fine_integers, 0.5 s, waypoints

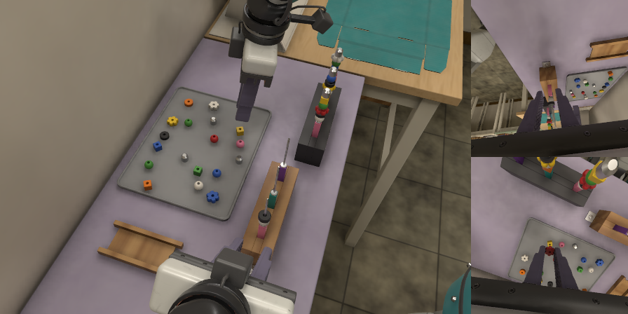R 468 -357 73, 13 2 -99, -21 98 -1, 20. L 384 -72 111, -5 -70 -71, 100 -7 -1, 28. Base. Camera 355 151 605, 14 -59 -79, -96 -27 3
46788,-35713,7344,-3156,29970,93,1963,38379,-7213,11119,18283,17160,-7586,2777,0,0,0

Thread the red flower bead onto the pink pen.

42867,-25894,13015,-1630,30098,135,0,38392,-7206,11114,18280,17158,-7588,2777,-14,1,-1
